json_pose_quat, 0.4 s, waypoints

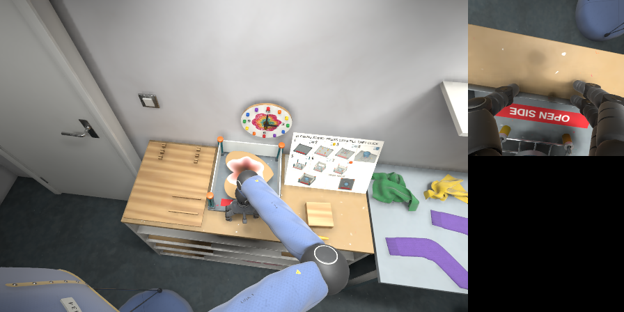R 735 -184 27, -1 0 -100, -53 85 0, 100, tips 0 -63 177, 15 60 178, -15 60 178. Base. Camera 335 -393 1312, 44 28 -85, 53 -85 0
{"arm": {"position": [0.735, -0.184, 0.027], "rotation": [0.004, 0.274, -0.962, 0.000], "gripper": 0.100, "thumb": [0.000, -0.063, 0.177], "index": [0.015, 0.060, 0.178], "middle": [-0.015, 0.060, 0.178]}, "base": [0.000, 0.000, 0.000]}

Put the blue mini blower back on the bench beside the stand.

{"arm": {"position": [0.714, -0.195, 0.044], "rotation": [0.000, 0.274, -0.962, -0.002], "thumb": [0.000, -0.062, 0.176], "index": [0.015, 0.061, 0.178], "middle": [-0.015, 0.061, 0.178]}, "base": [0.000, 0.000, 0.001]}
